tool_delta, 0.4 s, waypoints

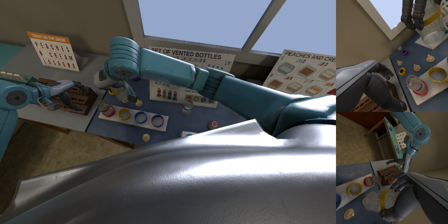R -205 374 283, -1 91 41, -100 0 -3, 51, tips 15 10 125, 21 76 125, 4 76 125. L -392 440 265, 0 100 0, -9 0 -100, 74, tips 15 -2 124, 21 -91 126, 4 -92 125. Base. Camera 644, 0 91 42, 100 0 0

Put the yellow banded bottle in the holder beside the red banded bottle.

R552548575497500495485t501517499i499488498m500494499 L500500500500500500501t500500500i500500500m500500500
